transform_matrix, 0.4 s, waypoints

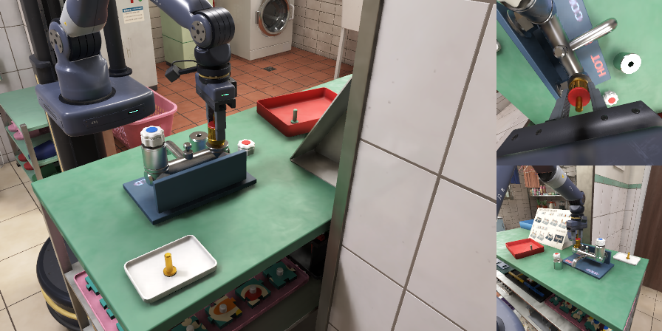R 597 102 123, 0 0 -100, -98 22 0, 35. Base. Camera 1280 -357 552, -66 53 -54, 63 78 1
matrix: -0.217 -0.976 0.000 0.597 -0.976 0.217 0.003 0.102 -0.003 0.000 -1.000 0.123; gripper: 0.035
base: 0.000 0.000 0.000

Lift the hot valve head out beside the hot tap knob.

matrix: -0.249 -0.968 -0.001 0.597 -0.968 0.249 0.002 0.106 -0.001 0.001 -1.000 0.158; gripper: 0.000
